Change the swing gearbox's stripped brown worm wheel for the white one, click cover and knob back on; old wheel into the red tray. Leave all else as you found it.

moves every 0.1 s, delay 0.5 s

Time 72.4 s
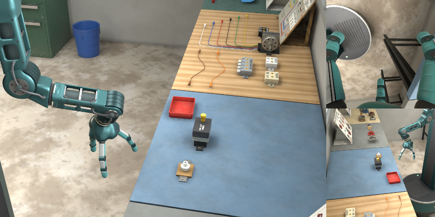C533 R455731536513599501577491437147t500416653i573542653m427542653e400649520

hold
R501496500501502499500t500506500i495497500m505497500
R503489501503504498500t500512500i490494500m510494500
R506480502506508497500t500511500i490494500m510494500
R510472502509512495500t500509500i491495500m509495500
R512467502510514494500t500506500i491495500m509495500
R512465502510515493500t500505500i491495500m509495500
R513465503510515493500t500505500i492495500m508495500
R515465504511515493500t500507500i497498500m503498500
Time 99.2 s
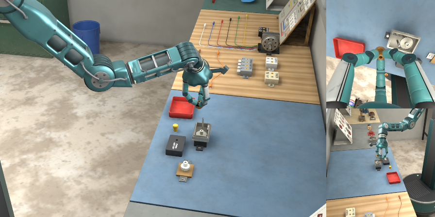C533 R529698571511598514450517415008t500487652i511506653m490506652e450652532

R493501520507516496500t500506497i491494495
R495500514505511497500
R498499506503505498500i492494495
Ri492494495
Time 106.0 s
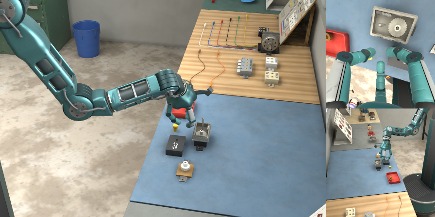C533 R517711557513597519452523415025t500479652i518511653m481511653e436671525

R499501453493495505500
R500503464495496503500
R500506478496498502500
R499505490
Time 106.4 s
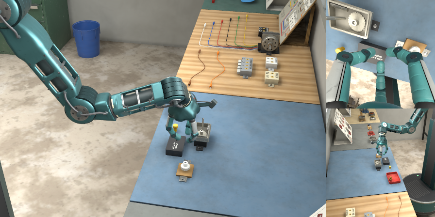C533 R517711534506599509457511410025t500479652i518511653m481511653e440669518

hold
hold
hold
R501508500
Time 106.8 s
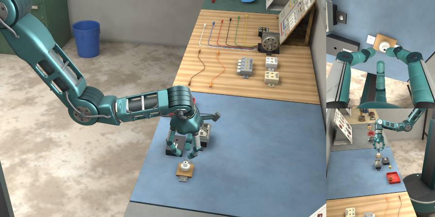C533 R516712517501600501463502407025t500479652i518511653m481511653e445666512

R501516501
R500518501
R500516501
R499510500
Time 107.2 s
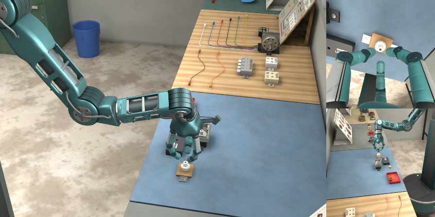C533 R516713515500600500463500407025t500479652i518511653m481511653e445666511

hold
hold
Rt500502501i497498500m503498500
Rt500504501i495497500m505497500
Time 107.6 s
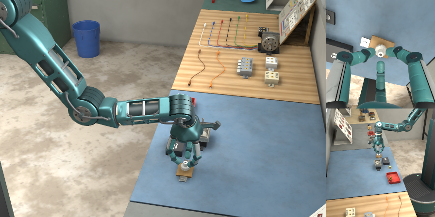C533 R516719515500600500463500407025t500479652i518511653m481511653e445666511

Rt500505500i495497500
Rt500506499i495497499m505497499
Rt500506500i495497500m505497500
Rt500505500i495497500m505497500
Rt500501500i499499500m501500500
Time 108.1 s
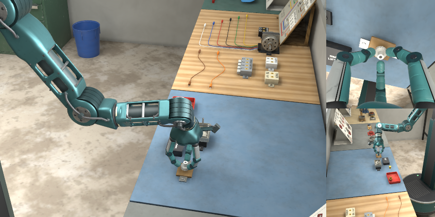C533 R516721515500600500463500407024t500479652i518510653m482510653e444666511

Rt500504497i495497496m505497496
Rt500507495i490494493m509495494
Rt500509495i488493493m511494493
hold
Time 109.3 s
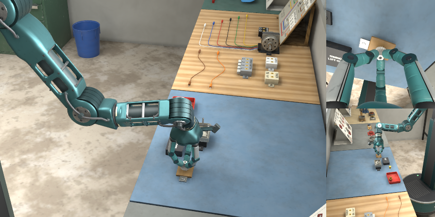C533 R516721515500600500463500407009t500487652i511506652m489506652e444666511

R509463522500497500500
R513471534500496500500
R516483541500495500500
R517493545500495500500
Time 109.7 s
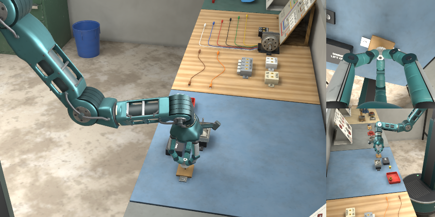C533 R516717515500600500463500407009t500487652i511506652m489506652e445666511

R517498546500495500500
R517499546501494500500
R518500546501494500500t500507496i491495495m508495495
R517500543500495500500t500508496i490494495m509494495
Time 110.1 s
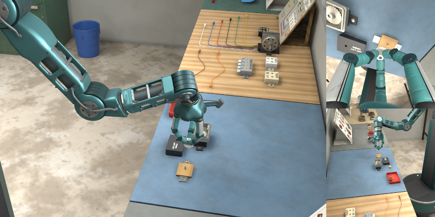C533 R519702524500600500466500406009t500487652i511506652m489506652e450663514

R513500535500496499500t500509496m510494495
R509499524
R504500512501499499500t500508496i490494494
R501499503t500505497i493496496m507496496
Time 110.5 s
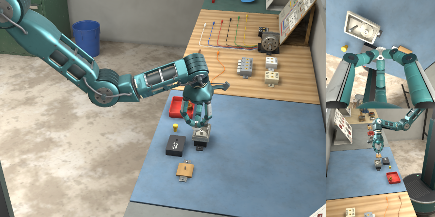C533 R527700543500600500474500404009t500487652i511506652m489506652e458656523

hold
Rt500506497
hold
hold
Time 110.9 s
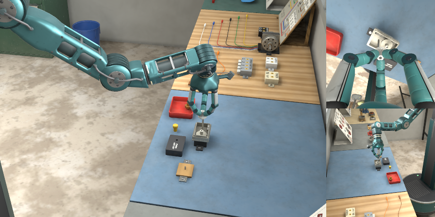C533 R533700559500600499479499402008t500488652i511506652m489506652e464649531

R501503499
R501505499
R501506499
R500505500
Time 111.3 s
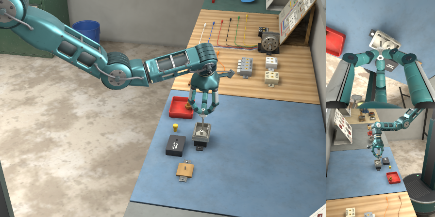C533 R533700559500600500480500402009t500487652i511506652m489506652e464649531

R500503500
hold
hold
hold
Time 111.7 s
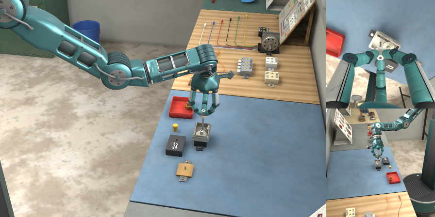C533 R533701559500600500480500402009t500487652i511506652m489506652e464648531

R500507500
R500514500
R500520500
R500520500
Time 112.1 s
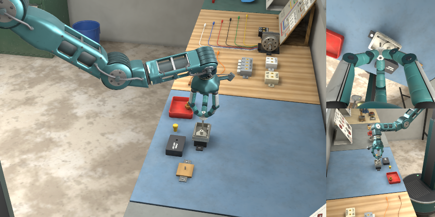C533 R533703559500600500480500402009t500487652i511506652m489506652e464648531

R500517500
R500512500
R500509500
R500507500
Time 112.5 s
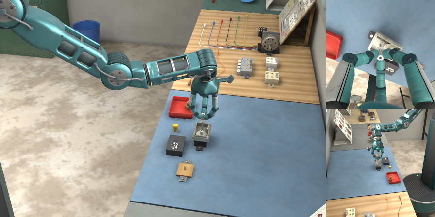C533 R533706559500600500480500402009t500487652i511506652m489506652e464649531

R500504500
hold
Rt500507497i492495496m507495496
Rt500508496i491494495m508494495
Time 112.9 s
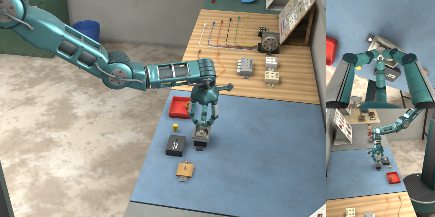C533 R533713559500600500480500402009t500487652i511506652m489506652e465648531

Rt500509496i490494495m510493495
R500501500m510493495
R500500500t500506497i493495496m507495496
Rt500502499i497498499m502498499
Rt500499500i501500500m499500500
Rt500499500i501501500m499501500
Rt500498500i502501500m499501500
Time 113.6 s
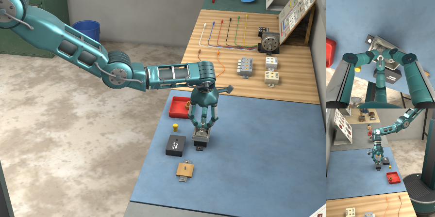C533 R533715559500600500480500402008t500487652i511506652m489506652e465648531

Rt500498500i502501500m498501500
Rt500494500i506503500m495503500
Ri507504500m493504500
hold
Rt500498500i502501500m498501500
R500498500t500495500i503502500m498501500
R500490500t500488500i507504500m494504500
R498481499t500483500i511507500m489506500
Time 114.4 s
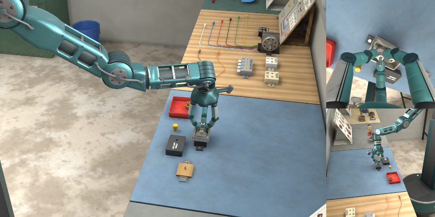C533 R533715559500600500480500402016t500483652i514508652m486508652e465648531

R487479494t500484500i514508500m486508500
R473483486t500485500i515509500m484509500
R460490480t500489500i513507500m487507500
R455498477
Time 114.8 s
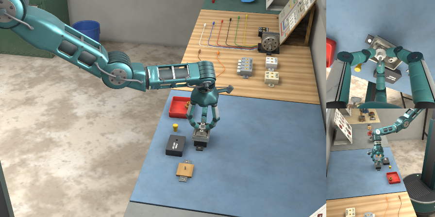C533 R533714559500600500480500402026t500479652i519511652m481511652e465648531

R459513480
R469524485
R483529492
R495525497
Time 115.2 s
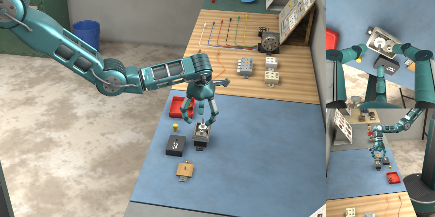C533 R528707557501600500480500402062t500459652i533519652m467519652e459655529

R500515500
hold
R500501500
hold
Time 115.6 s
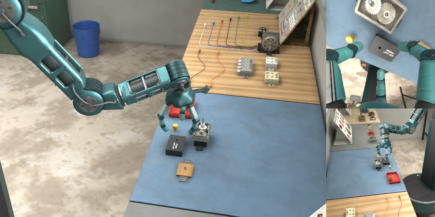C533 R511711548501600500480501402078t500453652i541524652m459524652e443667524

R500501500
R500509500500500501500
R500517501
R500521501
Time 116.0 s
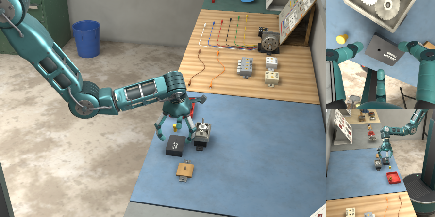C533 R510718548500600500480500402078t500453652i541524652m459524652e441669524

R500519500
R500511500
R500504500
hold
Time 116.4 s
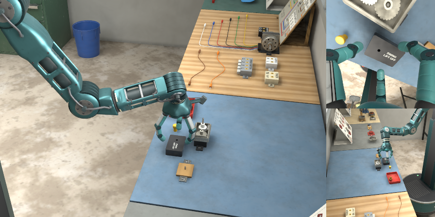C533 R510719548500600500480500402078t500453652i541524652m459524652e441669524

Rt500502500i498499500m502499500
Rt500505500i496498500m504498500
hold
Rt500504500i496498500m504498500
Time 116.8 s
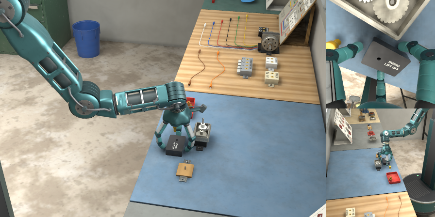C533 R510726548499600500480500402078t500453652i541524652m459524652e441669524

Rt500504500i496498500m504498500
Rt500504500i496498500m504498500
Rt500504500i496498500m504498500
Rt500504500i500500501m500500501
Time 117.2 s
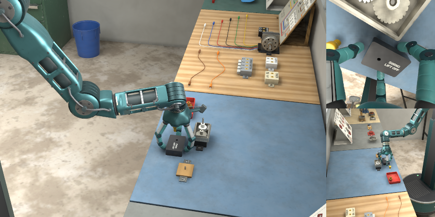C533 R510727548499600500480500402073t500456652i539523652m461522652e441669524

Ri495497499m505497499
Rt500514497i481489494m519489494
Rt500523492i468482486m531482486
Rt500525490i466480483m534480483
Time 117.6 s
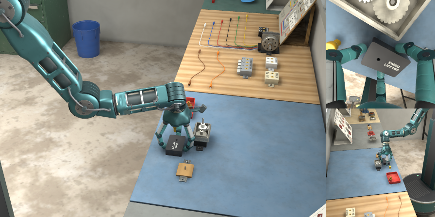C533 R510727548499600500480500402063t500461652i535520652m465520652e441669524

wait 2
R500491500
R500481500
R501469500
R503461501
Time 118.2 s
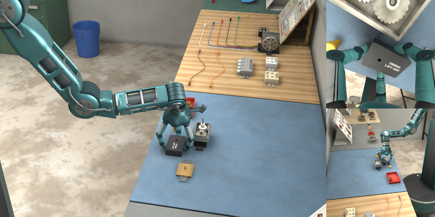C533 R510727548499600500480500402057t500465652i533519652m467519652e441669524

R511459506
R521464511
R532477516
R539490519i466482484m534482484
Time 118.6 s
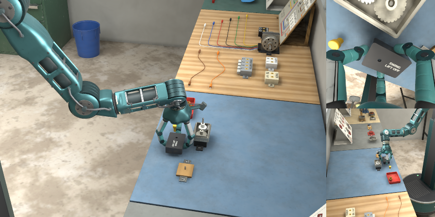C533 R510723548500600500480500402057t500465651i533519652m467519652e441669524

R540498520i466482484m534482484
R536503518i466482484m534482484
R522510511i466482484m534482484
R507515503i466482484m534482484
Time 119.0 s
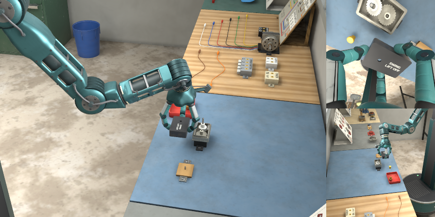C533 R515707550500600500479500402057t500465651i533519652m467519652e448665525

R500512499i466483484m534482484
R500505499i466483484m534483484
Ri466483483m534483483
Ri466483483m534483483
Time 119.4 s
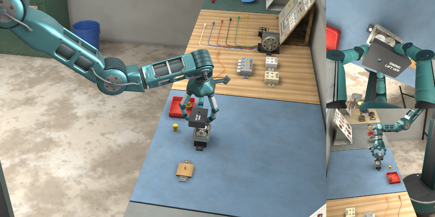C533 R531705558499600500480500402057t500465651i533519652m467519652e463650530

Ri466483484m535483484
R499503500i466483484m534483484
R500505499i465483484m535483484
R500506499i465483484m535483484
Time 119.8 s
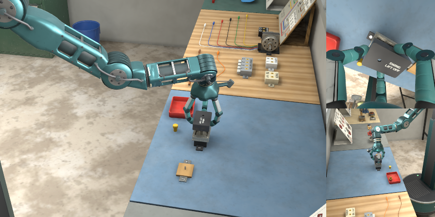C533 R533709559499600500480500402057t500465651i533519652m467519652e465648531

R500505500i465483484m535483484
R500504500i465484484m535483484
Ri465484484m535484484
Ri465484484m535484484
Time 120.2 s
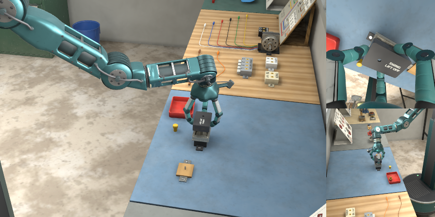C533 R533710559499600500480500402057t500465651i533519652m467519652e464648531

Ri465484484m535484484
R500500500i465484484m535484484
R500504500i465484484m535484484
R500508500i465484484m535484484
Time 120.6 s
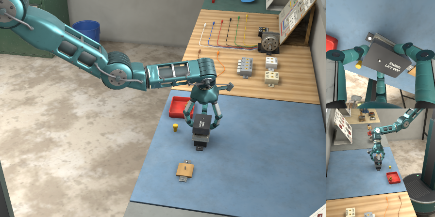C533 R533712559499600500480500402057t500465651i533519652m467519652e465648531

R500510500i465484484m535484484
R500509500i465484484m535484484
R500509500i465485483m535484483
R500510500i465485484m535484484
R499513500i465485484m536484484
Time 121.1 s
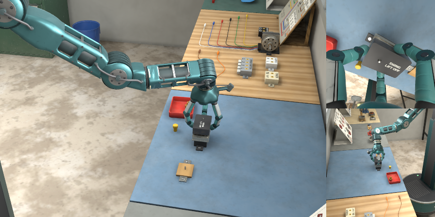C533 R533713559499600500480500402057t500465651i533519652m467519652e465648531

R499516500i465485484m536485484
R499516500
hold
R499515500499500501500
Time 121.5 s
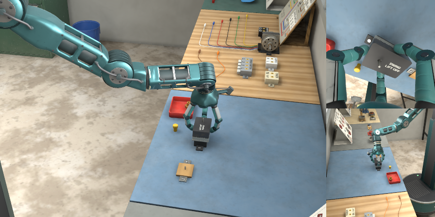C533 R533716559500600500480500402057t500466651i533519651m467519652e466647531

hold
hold
R499511500
R499506500
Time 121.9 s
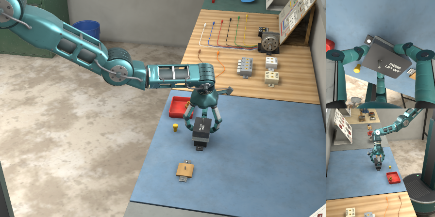C533 R533716559500600500480501402057t500466651i533519651m467519651e467645531

R499502500
R499498500
hold
R500498500
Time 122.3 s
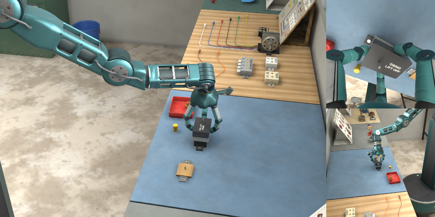C533 R533716559500600500479500402057t500466651i533519651m467519651e466646531

hold
hold
Rt500512496i482490494m517490494
Rt500499500i499500500m501500500
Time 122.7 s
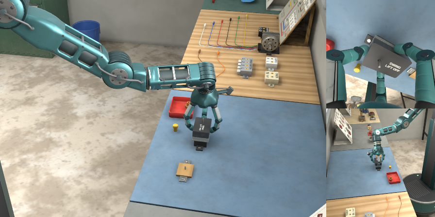C533 R533716559499600499480499402057t500466651i533519652m467519652e465648531

Ri501500500m499500500
Rt500499500i501500500m499500500
Rt500499500i501500500m499500500
Rt500498500i501501500m499501500
Rt500493501i505503500m495503500
Rt500493501
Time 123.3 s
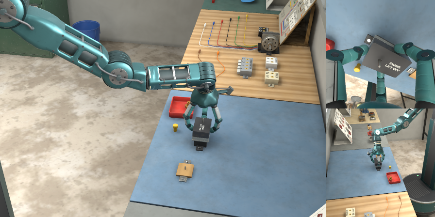C533 R533715559500600500480500402060t500464651i535520652m466520652e465647531

Rt500494501i503501500m497502500
hold
R500495500
R499485500
R493476503
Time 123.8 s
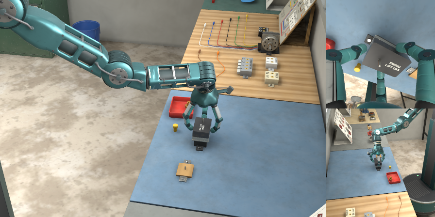C533 R533715559500600500480500402069t500459652i538522652m462522652e465647531

R482471508
R469478515t500506500i495497500m505497500
R459491520t500511500i491495500m509495500
R456508521t500512500i490494500m510494500
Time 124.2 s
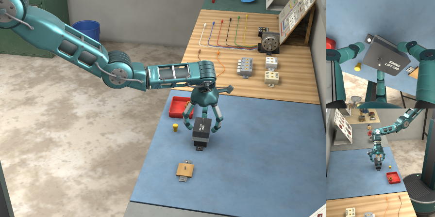C533 R533713559500600500480500402074t500455652i540523652m460523652e465648531

R462524519t500512500i490494500m510494500
R473532513t500507500i490494500m510494500
R487530507t500505500i496498500m504498500
R496521502t500504500i496498500m504498500
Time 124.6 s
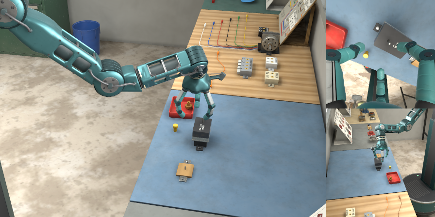C533 R524703563500600500479500402069t500458653i538522652m463522652e458655532

Rt500503499i497498499m503498499
Rt500511496i486492494m514492494
Rt500502500i499499500m502499500
R500500500t500508497i491495496m509495496
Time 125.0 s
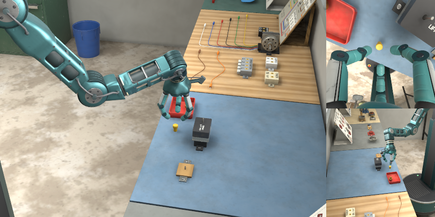C533 R510713570500600499479499402041t500471653i525515652m475515652e445665534

R500504500t500495502i505503503m495503503
R501512500500501499500
R501517500
R500517500
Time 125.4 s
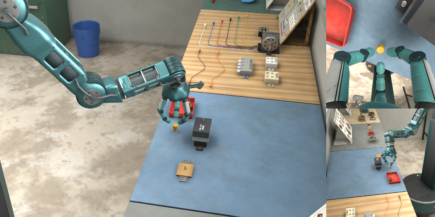C533 R510717570500600500480499402023t500479650i517510649m483510649e444666534

R500512501
R500506500
hold
R500500500501500500500
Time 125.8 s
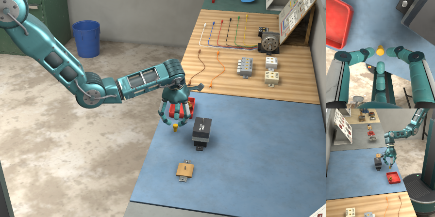C533 R510720570500600500479500402030t500476652i520512652m480512652e443666534

Rt500505500i496498500m504498500
hold
Rt500505500i496498500m504498500
Rt500505500i496498500m504498500
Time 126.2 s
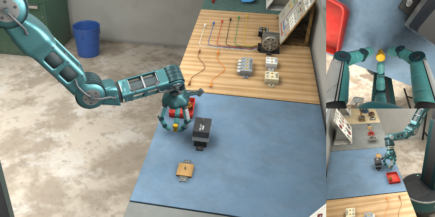C533 R510724570500600499479500402032t500475652i521512652m479512652e443666534

Rt500505500i496498500m504498500
Rt500505500i496498500m504498500
Rt500505500i496498500m504498500
Rt500499500i499500500m502499500
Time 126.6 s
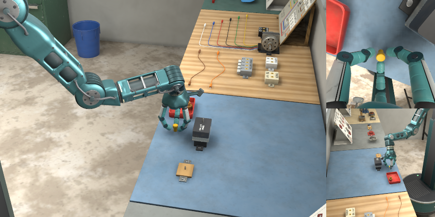C533 R510724571500600500479500402025t500479652i519511652m482511652e443666533

Rt500507496i490494494m510494494
Rt500516491i480489487m519489487
Rt500522488i474485482m525485482
hold
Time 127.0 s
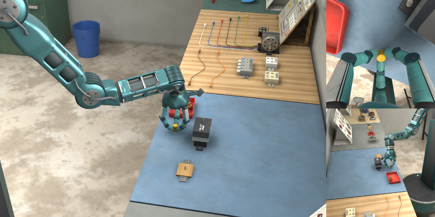C533 R510724571500600500479500402016t500485653i515509653m485508653e443667533

Rt500520489
Rt500519489
hold
hold
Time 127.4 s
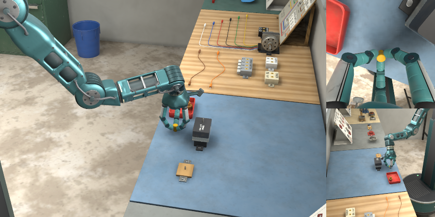C533 R510724571500600500479500402012t500486652i514508652m487507651e443667533

R500489500
R500476500
R501462499
R505453497
R518455491
R531465485
R542481480
